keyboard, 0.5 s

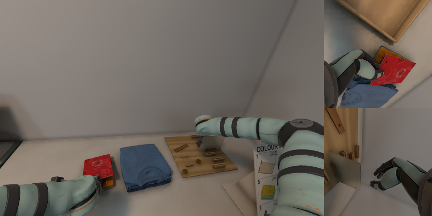R 319 385 632, 79 54 30, -33 -4 94, 17, tips 13 24 105, 17 54 106, 3 54 105. L -167 492 360, -10 23 97, -8 -97 23, 0, tips 13 -33 104, 17 -43 105, 4 -42 105. Base. Head -40 15. Camera 547, 6 43 90, 99 -15 0

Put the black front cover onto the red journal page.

R> d8 f23 w3 k1 j1 L> thumb -1 0 0
